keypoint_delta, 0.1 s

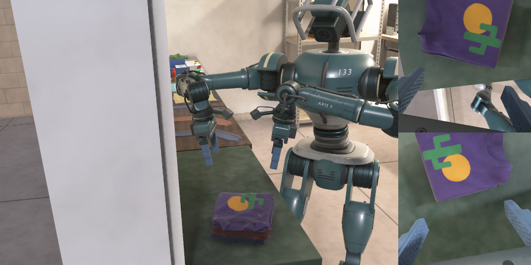R 15 512 1201, 17 98 -3, -22 0 -98, 100. L 205 511 1158, -18 98 4, 20 -1 98, 100. Base. Camera 1555, -2 34 94, 100 5 0

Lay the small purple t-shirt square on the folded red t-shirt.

done
